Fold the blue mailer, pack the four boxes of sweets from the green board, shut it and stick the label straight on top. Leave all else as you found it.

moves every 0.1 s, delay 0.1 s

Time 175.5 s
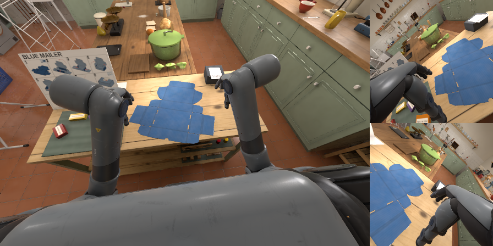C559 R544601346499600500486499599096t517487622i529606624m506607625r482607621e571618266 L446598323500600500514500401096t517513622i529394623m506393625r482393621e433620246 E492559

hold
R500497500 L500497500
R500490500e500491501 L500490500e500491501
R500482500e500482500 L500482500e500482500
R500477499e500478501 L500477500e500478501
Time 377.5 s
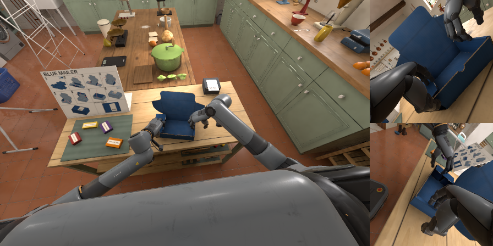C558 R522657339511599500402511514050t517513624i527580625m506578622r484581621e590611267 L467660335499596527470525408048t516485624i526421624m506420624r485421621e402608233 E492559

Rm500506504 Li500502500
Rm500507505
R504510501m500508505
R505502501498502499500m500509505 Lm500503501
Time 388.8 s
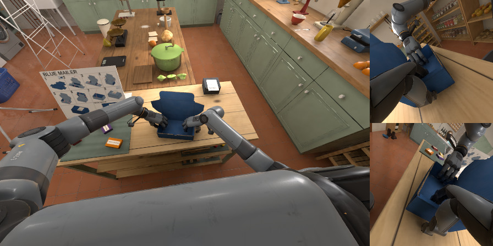C558 R512673341497600501402497520052t517513624i526579625m506583625r484581621e583616263 L463672345512599499401512507013t518463621i525434625m506432625r485430620e403583281 E492559

Rm500501502 Lt501490497i499514496m500508498
Ri500501500 Lt501489496i499515495m500508497
Lt502487495i499516495m500509497r500502500
Rm500500502 Li499516495
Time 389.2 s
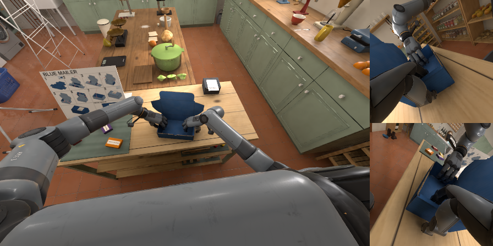C558 R512673341497600502402497520052t517513624i527579625m506583625r484581621e583616263 L463672345512599499401512507011t517462621i525435625m506433625r485432621e403583281 E492559

Rm500500501 L498500503500500502500t502486495i499517495m500509497r500503500
L499501502500500505500t502485495
Ri500502500m500499501 L499501502500500506500t502484494i499517494m500509497r500503499
L498502502500499507500t502482493i499518494m500510497r500503499
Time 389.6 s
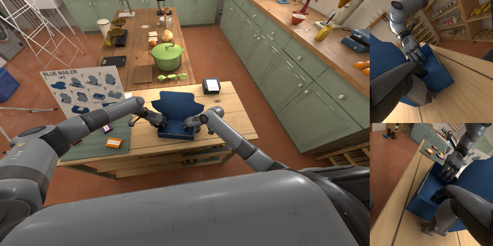C558 R512673341497600501402497520052t517513624i527579625m506583625r484581621e583616264 L463673345505600499400506507008t517460621i525437625m506435624r486434620e403582283 E492559

L498502502501499507500
L498502502501500506500t503481492i499518493m500510496e500492506
Ri500503500m500498501 L498502502500500504500t503481491i498519493m500510496r500502500
hold
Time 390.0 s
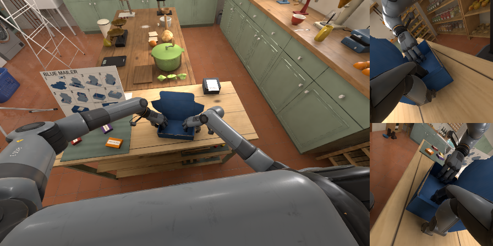C558 R512674341497600501402497520052t517513624i527579624m506583625r484581621e583616264 L463673345498600500400498506004t517458620i525438624m506437624r486435620e403579284 E492559

L499502502t503480491i498520492m500510496r500503500
Ri500504501
Rm500497502 Lt503479490i498521492m500511496r500504499
Lt503481491i499519493m500509496
Rm500496501 L499502502500500501500t502487495i499514495m500507497r500502500
Ri500504500 L499502502500500502500t502492497i499511496m500505498r500501500
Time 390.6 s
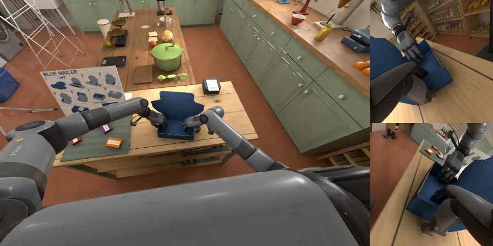C558 R512673341497600502402497520052t517513624i527580625m506583625r484581621e583616264 L463673345498600500400498506004t517459621i525439625m506438624r486436621e403579284 E492559

L499502502500500503500t501496499i499509497
Lt501498499i499508497m500504498
Rm500496501 L498502502500500502500t501500500i500507498m500503499
L498502502500500503500t500501500i500506498m500502499r500499500
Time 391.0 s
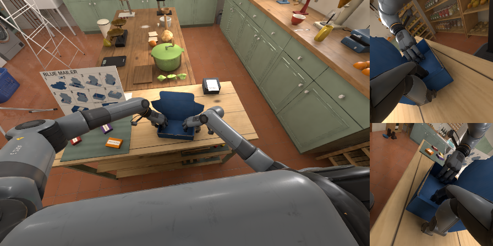C558 R512673341497600502402497520053t517513624i527581625m506582625r484581621e583616264 L463673345495600500400495507006t518461621i525439625m506438624r486436621e403579285 E492559

Rm500495500 L498502502500500503500i500505498
Ri500503499 L498502502500500503500t500501501i500504499m500501500r500501500
L497502502500500503500r500501500
Ri500502500 L497502502
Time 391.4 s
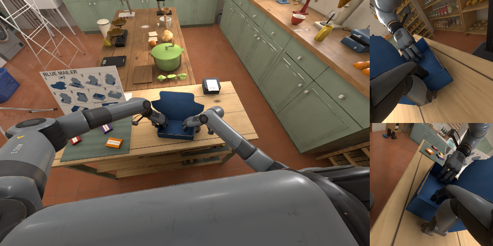C558 R511674341497600502402497520053t517513624i527583624m506582624r484581621e582616264 L463673345491600501401491507008t518463622i525439625m506437624r486436621e404578286 E492559

Rm500495501
L498502502i500504499
Ri500499500m500494501 Lt500501500
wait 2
Ri500499501 L498502502
Ri500498501 L499502502
hold
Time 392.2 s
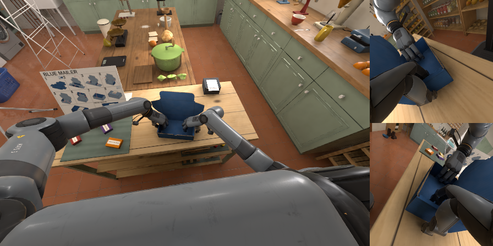C558 R511673341497600502402497520053t517513624i527582625m506581625r484581621e582616264 L463673345491600501401491507009t518463622i525439625m506437625r486436621e404578286 E492559

Ri500498500 L499502502
hold
L500502502
Ri500498499
hold
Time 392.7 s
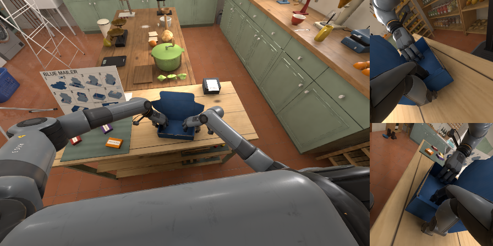C558 R511674341497600502402497520051t517513624i527580624m506581624r484581621e583616264 L464673345491600501401491507008t518464622i525440625m506438624r486436621e404578286 E492559

Ri500497500
Ri500499500
Ri500500501
Rm500496500
Ri500501500 L498500502500500497500
Rm500496500 L497497502499500492500
L496496502499500489500t500499500m500502500
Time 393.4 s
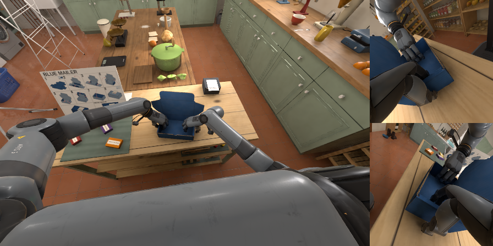C558 R511674341497600501402497520052t517513624i527581624m506581624r484581621e583616264 L463672345498600500400498507009t518464622i525439625m506438625r486436621e403579285 E492559

L496495502499499487500i500504499
L496495501499500487500m500502499
Rm500497501 L496495501499500487500
Ri500500501 L497496502499500491500
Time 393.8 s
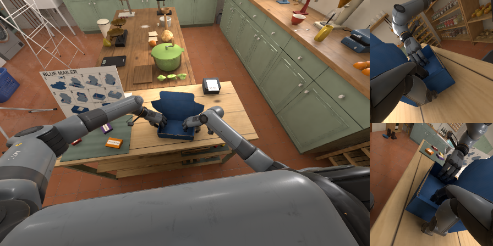C558 R511674341497600501402497520052t517513624i527581624m506581624r484581621e583616264 L463670345517599499402517506008t518463623i525439625m506437625r486436621e402583281 E492559

L498498502500500496500
L498499502
hold
hold
L498500502t501489496i499510497m500505498r500502499
